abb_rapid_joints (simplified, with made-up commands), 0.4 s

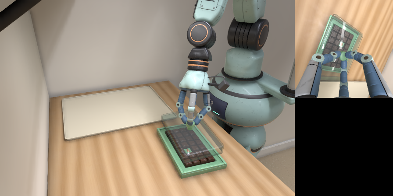R joints -24 14 138 74 11 -41, 347 215 108, 23 33 -92, 97 -16 18, 16, tips 0 -18 146, 11 6 145, -15 8 147. Torso joints 310. Base. Camera 670 684 484, -32 -82 -48, -94 35 2
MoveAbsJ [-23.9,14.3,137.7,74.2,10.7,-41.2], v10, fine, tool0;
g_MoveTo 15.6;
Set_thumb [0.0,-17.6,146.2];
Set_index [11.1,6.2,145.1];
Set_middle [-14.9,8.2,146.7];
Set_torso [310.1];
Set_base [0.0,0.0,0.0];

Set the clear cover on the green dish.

MoveAbsJ [-23.7,14.5,138.8,87.0,11.0,-54.2], v150, fine, tool0;
g_MoveTo 0.7;
Set_thumb [-1.0,-4.3,139.3];
Set_index [1.2,1.2,140.2];
Set_middle [1.1,-5.8,135.7];
Set_base [-0.2,0.0,0.0];
